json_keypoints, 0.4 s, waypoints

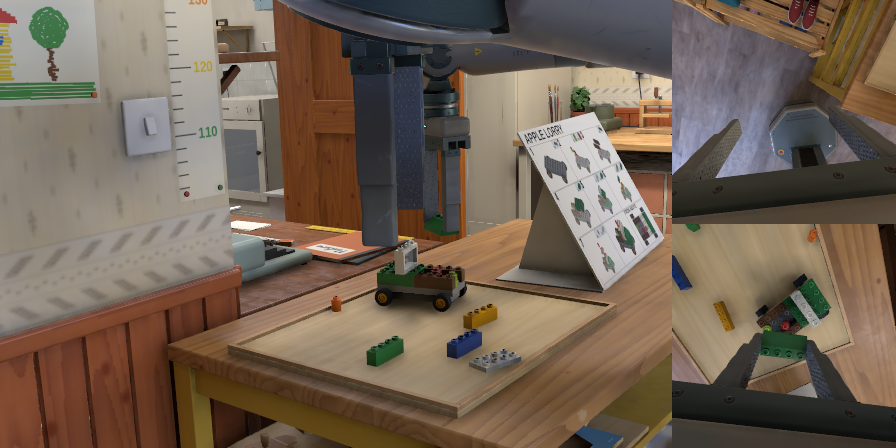R 564 -590 943, -1 0 -100, 53 -85 -1, 63. L 515 88 1090, 0 0 -100, 0 -100 0, 128. Base. Camera 404 717 1212, 24 -95 -20, -97 -24 -5
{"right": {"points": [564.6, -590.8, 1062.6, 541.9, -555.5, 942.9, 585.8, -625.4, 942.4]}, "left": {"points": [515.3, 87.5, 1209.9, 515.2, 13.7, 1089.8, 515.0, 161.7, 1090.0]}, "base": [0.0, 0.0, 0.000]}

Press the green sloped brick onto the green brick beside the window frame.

{"right": {"points": [615.3, -591.8, 1060.5, 613.6, -557.3, 940.4, 618.0, -627.0, 940.6]}, "left": {"points": [515.1, 87.5, 1209.8, 515.1, 13.6, 1089.7, 515.0, 161.6, 1089.9]}, "base": [-0.1, -0.1, 0.000]}
